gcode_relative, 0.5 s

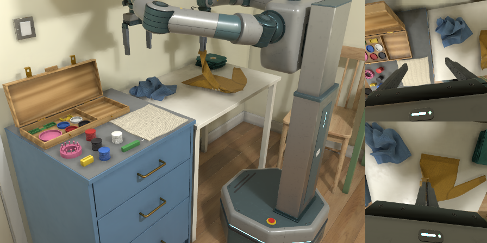R 547 -32 983, 0 0 -100, -7 -100 0, 4. L 586 424 1074, 0 0 -100, 0 -100 0, 128. Base. Camera -596 1575 1548, 55 -69 -46, -78 -63 1

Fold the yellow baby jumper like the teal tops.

T1 G91 G1 X-4.2 Y-60.3 Z-4.5 A-0.1 B0.2 C9.0 S0.9
